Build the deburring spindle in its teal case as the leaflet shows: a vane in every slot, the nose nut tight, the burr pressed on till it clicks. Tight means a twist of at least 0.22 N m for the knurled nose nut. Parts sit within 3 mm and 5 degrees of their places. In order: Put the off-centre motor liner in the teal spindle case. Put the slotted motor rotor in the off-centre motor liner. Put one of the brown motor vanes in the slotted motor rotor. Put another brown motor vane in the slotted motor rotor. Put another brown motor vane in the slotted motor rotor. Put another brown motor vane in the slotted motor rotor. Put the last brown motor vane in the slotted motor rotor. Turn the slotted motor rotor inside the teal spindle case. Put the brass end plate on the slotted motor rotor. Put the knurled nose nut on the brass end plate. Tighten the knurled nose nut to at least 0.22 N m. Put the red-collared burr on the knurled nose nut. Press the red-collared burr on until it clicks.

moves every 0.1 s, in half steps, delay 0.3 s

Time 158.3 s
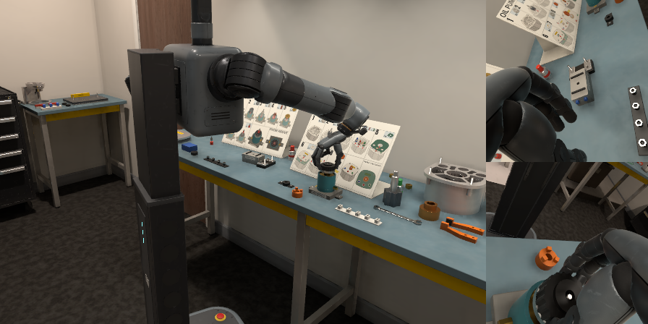C520 R580628591500600498400500498048t517514624i526578625m506578625r486543556e563556525 L456602704500600500405500532032t516477624i526430625m506429625r487460566e392558638

hold
hold
hold
R500500500
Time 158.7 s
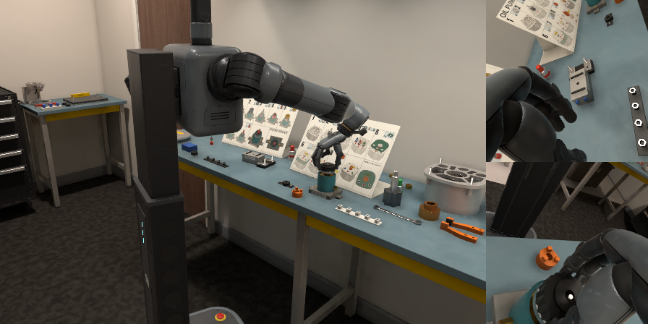C520 R580628591500600498400500498048t517514624i526578625m506578625r486543556e562556525 L456602704500600500405500532032t516477624i526430625m506429625r487460566e392558638

hold
hold
R502500501
R505502503
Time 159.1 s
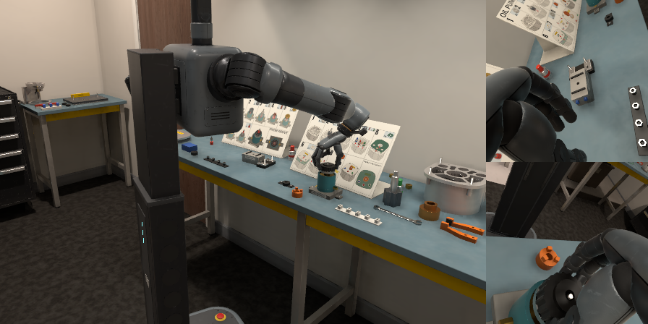C520 R580628591500600498400500498048t517514624i526578625m506578625r486543556e562556525 L456602704500600500405500532032t516477624i526430625m506429625r487460566e392558638

R504502505
R500500503
R499502502
R497502500
R496502499
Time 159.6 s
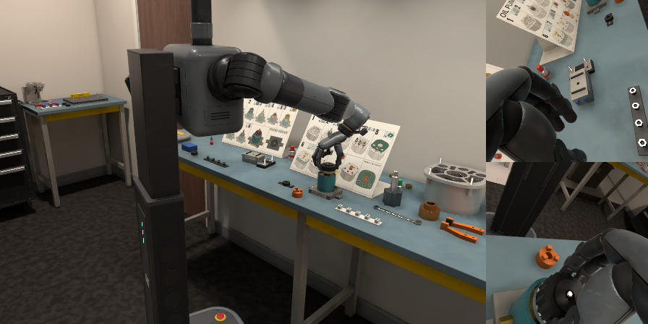C520 R581628592500600498400500498048t517514624i526578625m506578625r486543556e562556526 L456602704500600500405500532032t516477624i526430625m506429625r487460566e392558638

R497502498
R498500496
hold
R501502496
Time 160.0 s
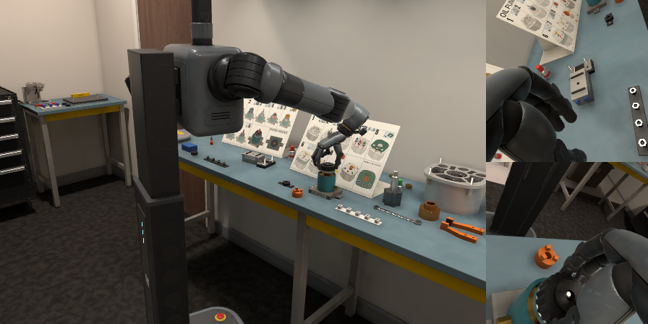C520 R580628592500600498400500498048t517514624i526578625m506578625r486543556e562556526 L456602704500600500405500532032t516477624i526430625m506429625r487460566e392558638

hold
hold
R501500498
R504500498
